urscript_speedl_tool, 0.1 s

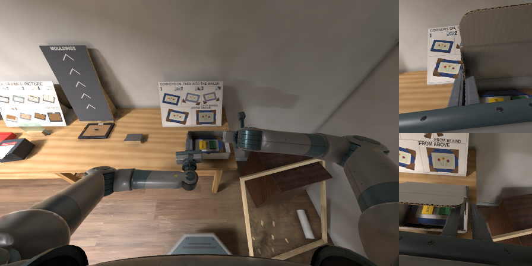R 160 542 463, -1 73 68, 100 5 -4, 22. L -58 592 505, -6 3 100, 100 -5 6, 2. Base. Head 0 48. Camera 713, 0 75 67, 100 0 0

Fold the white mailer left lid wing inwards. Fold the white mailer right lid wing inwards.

speedl(in_tool([0.057, 0.086, -0.116, 0.22, -0.28, -0.65]), a=5) # right
rq_move(212) # right
speedl(in_tool([0.000, 0.000, 0.000, 0.00, 0.00, 0.00]), a=5) # left
rq_move(255) # left
set_base([0.000, 0.000, 0.00])
set_head([0.00, 0.00])
